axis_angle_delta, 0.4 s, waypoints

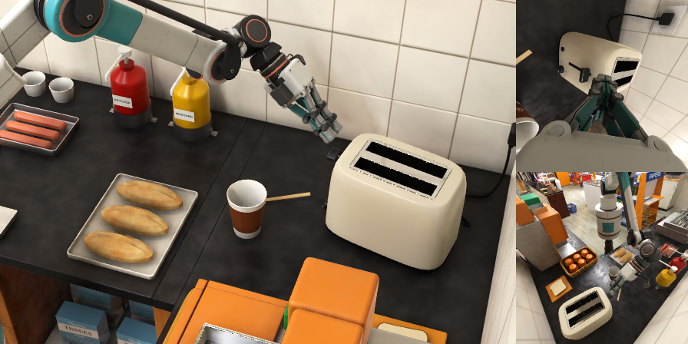R 880 63 222, 42 -63 -65, 36 -54 76, 0. Camera 153 -1072 1388, 32 65 -69, 90 -44 0

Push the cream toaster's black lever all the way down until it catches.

position: 0.2 -0.3 -4.7
